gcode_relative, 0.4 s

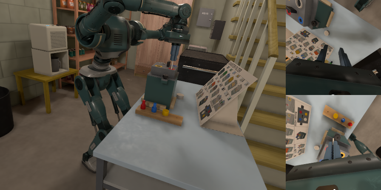R 518 -97 295, 1 0 -100, -59 -81 0, 4. L 365 284 317, 29 -29 -91, -46 79 -40, 36. Base. Camera 828 -886 433, -46 80 -39, 83 54 13

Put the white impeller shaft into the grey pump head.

T1 G91 G1 X-65.1 Y51.5 Z11.3 A0.2 B-0.3 C21.5 S0.0
